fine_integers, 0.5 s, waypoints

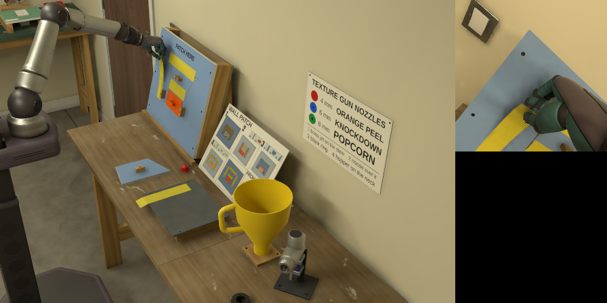R 718 316 327, 35 -2 -94, 94 4 34, 0, tips 15 41 124, 24 52 125, 7 51 125, -10 43 56, -22 42 51. Base. Camera -215 -1934 1334, 42 74 -53, 87 -49 1
71781,31582,32676,19848,20530,3338,0,1463,4074,12370,2389,5222,12536,659,5079,12495,-1000,4321,5579,-2193,4213,5072,0,0,0

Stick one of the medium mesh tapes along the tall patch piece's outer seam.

71758,31310,32574,19372,21190,3639,0,1372,5293,11895,2236,4761,12317,515,4407,12119,-1012,4344,5566,-2155,4214,5063,-2,-4,0
